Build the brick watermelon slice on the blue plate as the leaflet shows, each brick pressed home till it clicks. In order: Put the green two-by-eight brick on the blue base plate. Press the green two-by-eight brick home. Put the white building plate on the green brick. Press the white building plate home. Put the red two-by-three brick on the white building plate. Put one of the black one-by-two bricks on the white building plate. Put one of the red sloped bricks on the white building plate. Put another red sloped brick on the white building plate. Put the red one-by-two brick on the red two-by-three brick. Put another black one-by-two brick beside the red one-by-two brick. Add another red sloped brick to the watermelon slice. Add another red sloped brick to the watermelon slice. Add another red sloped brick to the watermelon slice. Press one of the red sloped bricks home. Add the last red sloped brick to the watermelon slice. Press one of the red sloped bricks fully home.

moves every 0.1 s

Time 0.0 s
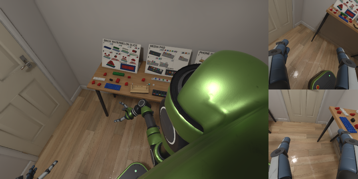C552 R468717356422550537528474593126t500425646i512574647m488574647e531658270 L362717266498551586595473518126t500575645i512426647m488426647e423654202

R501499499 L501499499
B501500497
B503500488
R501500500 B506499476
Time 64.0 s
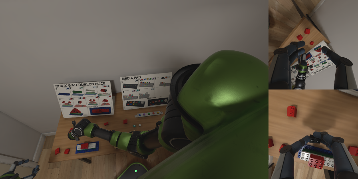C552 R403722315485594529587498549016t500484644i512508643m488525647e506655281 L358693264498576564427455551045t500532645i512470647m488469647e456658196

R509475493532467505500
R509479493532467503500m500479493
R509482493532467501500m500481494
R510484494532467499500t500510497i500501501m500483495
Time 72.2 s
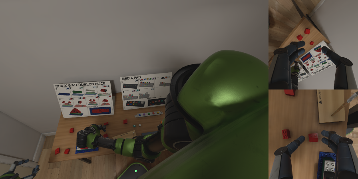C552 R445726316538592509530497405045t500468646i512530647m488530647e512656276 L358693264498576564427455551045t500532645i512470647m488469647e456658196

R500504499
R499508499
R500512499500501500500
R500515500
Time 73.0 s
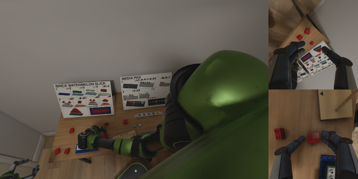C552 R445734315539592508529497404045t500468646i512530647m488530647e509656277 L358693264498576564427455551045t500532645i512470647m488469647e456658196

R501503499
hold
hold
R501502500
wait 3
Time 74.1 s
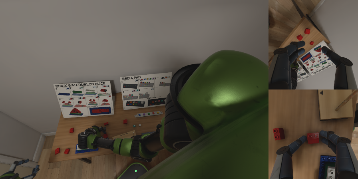C552 R444734316539592508529496404036t500474645i512525647m488530646e508656277 L358693265498576564427455551045t500532645i512470647m488469647e455658196

Rt500506500i500495500
Ri500495500m500500501
Rt500501500i500499500m500499500
Rt500508497i500493498m500492499
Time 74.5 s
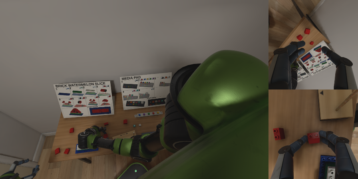C552 R444734316539592508529496404032t500477646i512523647m488530646e508656277 L358693265498576564427455551045t500532645i512470647m488469647e455658196

Rt500516493i500486495m500485496
Rt500522490i500482493m500481495
R501501500t500519492i500480493m500485496
Rt500519492i500479493
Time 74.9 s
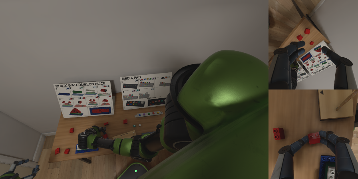C552 R444734316538592508529496404026t500481644i512523647m488525645e508656277 L358693264498576564427455551045t500532645i512470647m488469647e456658196

Rm500486497
hold
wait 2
R502499500501501502500
R502495500501502505500
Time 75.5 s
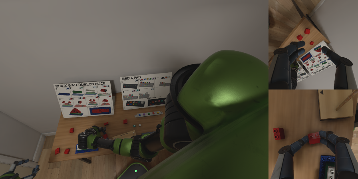C552 R444734316538592508529497404026t500481644i512523647m488525645e509656277 L358693264498576564427455551045t500532645i512470647m488469647e456658196

R502487500500506511500
R502477500499512519500t500516494i500480493m500488497
R503470499497518526500t500512496i500484495m500492498
R503467498495523530500
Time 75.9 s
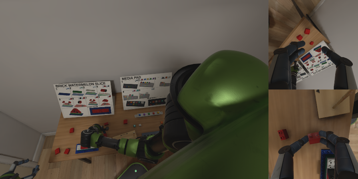C552 R444728315522598504518500402026t500481644i512523647m488525646e518657275 L358693264498576564427455551045t500532645i512470647m488469647e456658196

R503468497492527531500t500515495i500482494m500490498
R501472496490530530500t500517493i500480493m500488497
R500476496487532528500t500516494i500482494m500489497
R498480495486533526500t500513496i500484495m500492498
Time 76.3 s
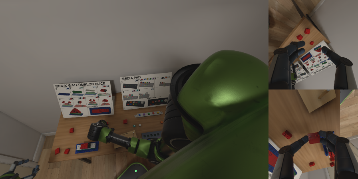C552 R443719314486599493487491401026t500481644i512523647m488525646e530658273 L358692264498576564427455551045t500532645i512470647m488469647e455658196

R498483494484534524500
R498485493483534523500
R498488493482535521500
R497490492481535519500
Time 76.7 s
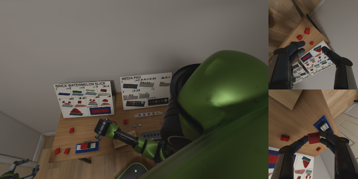C552 R442713312456589487456465417027t500480645i512523647m488525646e538658269 L358693264498576564427455551045t500532645i512470647m488469647e456658196

R496492492480535517500
R496494491479535515500
R495495492478536514500
R495497491477536512500
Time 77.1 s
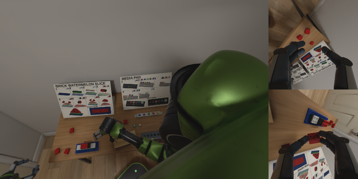C552 R439711309435575490437440451027t500480645i512523647m488525646e541658267 L358693264498576564427455551045t500532645i512470647m488469647e455658196

R495499490476536510500
R494500490475536508500
R493502490475536506500
R493503490474535504500
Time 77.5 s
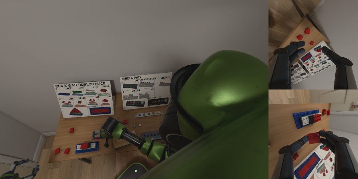C552 R437711306425567500433425498027t500480645i512523647m488525646e543657266 L358693264498576564427455551045t500532645i512470647m488469647e455658196

R493504490473535501500t500514495i500483494m500491498
R492504490473535499500t500517493i500482493m500490497
R492506490472534497500t500519492i500480492m500488496
R491507490472534495500t500520492i500479492m500487496
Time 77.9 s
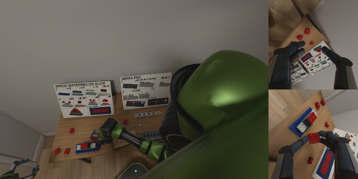C552 R434712303427568510443432546026t500480645i512522646m488524646e541658267 L358693265498576564427455551045t500532645i512470647m488469647e455658196

R492509491471533493500
R491511491471532490500
R491512492471531488500
R490514493471530486500
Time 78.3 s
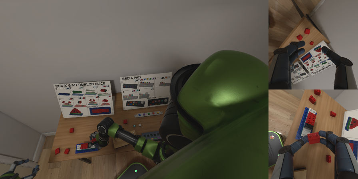C552 R431716301439578511462459583026t500480645i512522646m488524646e535658270 L358693265498576564427455551045t500532645i512470647m488469647e455658196

R491516494473527484500
R491517495475523483500
R493516497481518486500
R496511498487511490500t500517493i500481493m500490497
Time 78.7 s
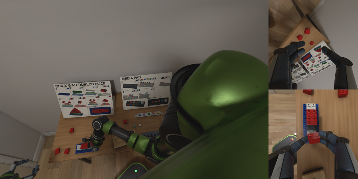C552 R428722299456590502484490598026t500480645i512522646m488524646e525658275 L358693264498577564427455551045t500532645i512470647m488469647e456658196

R499507499493506494500t500513496i500484495m500493499
hold
hold
Rm500492498
